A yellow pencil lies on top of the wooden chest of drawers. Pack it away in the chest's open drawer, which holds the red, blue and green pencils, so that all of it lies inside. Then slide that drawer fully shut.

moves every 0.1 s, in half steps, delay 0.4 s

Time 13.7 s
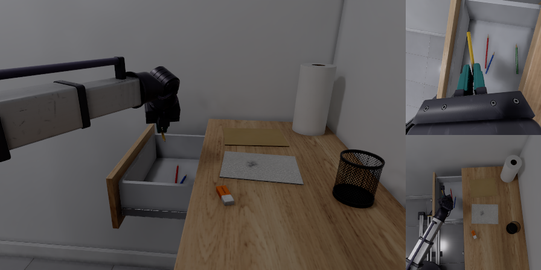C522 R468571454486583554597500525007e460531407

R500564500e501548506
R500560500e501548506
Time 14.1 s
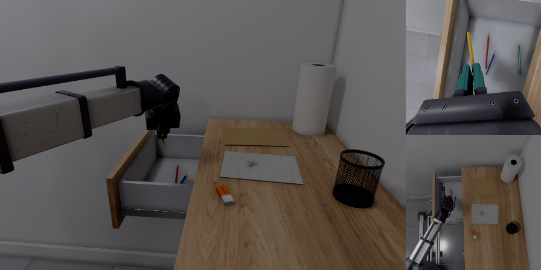C522 R468577454486583554597500525007e460537407

R500560500e500548502
R500558500e500548502
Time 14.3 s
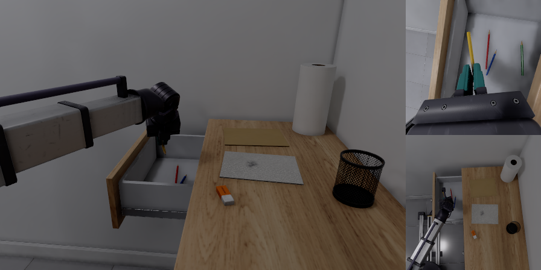C522 R468583454486584553597500525007e460542407

R500558500e502548500
R500560500e502548502
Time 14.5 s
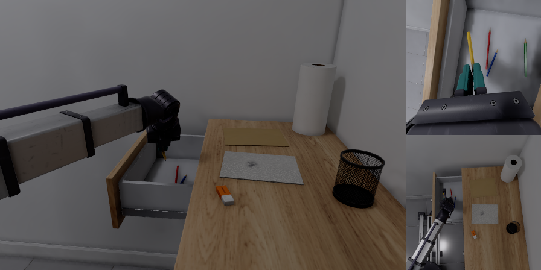C522 R468588454486584553597500525007e460547407

R500558500e502548500
R500558500e500548500
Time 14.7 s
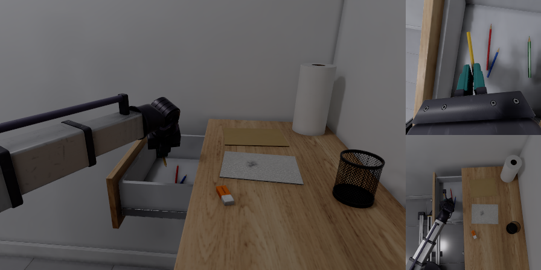C522 R468593454486584553597500525007e460552407

R500558500e500548502
R500558500e500548502
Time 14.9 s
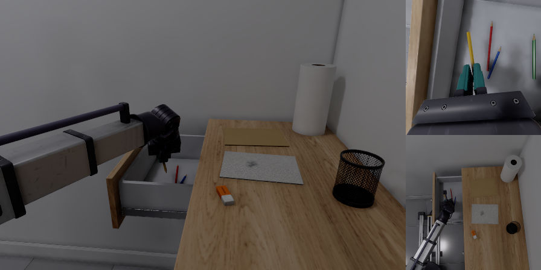C522 R468598454486584553597500525007e460557407

R500558500e502548500
R500556500e502548500
